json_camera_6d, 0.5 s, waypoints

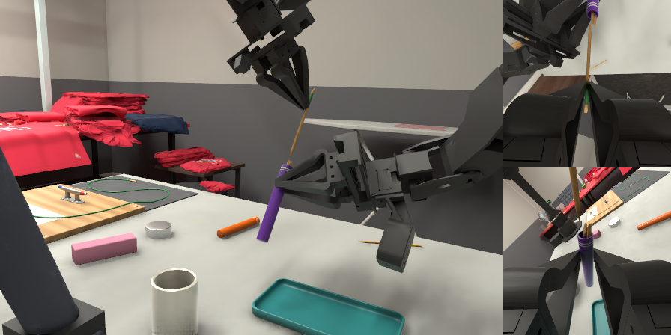R 44 25 481, -93 16 34, 38 43 82, 14. L 70 -93 515, 58 77 26, -51 9 86, 3. Camera 256, 3 -98 -20
{"right": {"position": [0.044, 0.025, 0.481], "rotation": [0.012, -0.888, 0.460, 0.379, 0.430, 0.819], "gripper": 0.014}, "left": {"position": [0.070, -0.093, 0.515], "rotation": [-0.640, 0.627, -0.444, -0.505, 0.092, 0.858], "gripper": 0.003}}

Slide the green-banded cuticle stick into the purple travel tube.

{"right": {"position": [0.044, 0.025, 0.481], "rotation": [0.004, -0.888, 0.461, 0.382, 0.427, 0.819], "gripper": 0.010}, "left": {"position": [0.065, -0.079, 0.512], "rotation": [-0.644, 0.625, -0.441, -0.502, 0.090, 0.860], "gripper": 0.000}}
